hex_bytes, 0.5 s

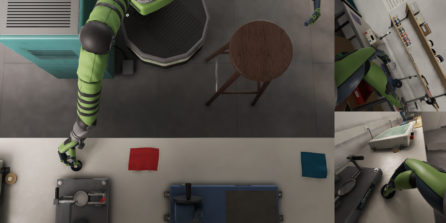R -406 1259 -83, 8 71 -70, -99 1 -10, 6, tips 17 24 147, 16 54 142, 6 36 71. L 469 981 497, -67 -7 -74, -74 -5 68, 118, tips 15 27 141, 23 -110 144, 6 -110 144. Camera 1278, 0 99 12, 100 0 0

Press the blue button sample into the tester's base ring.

9097FF71C800800800FC77FE7DD8007FB83680F8067F880E7FE7FD808800800800000800800800800800800800800800
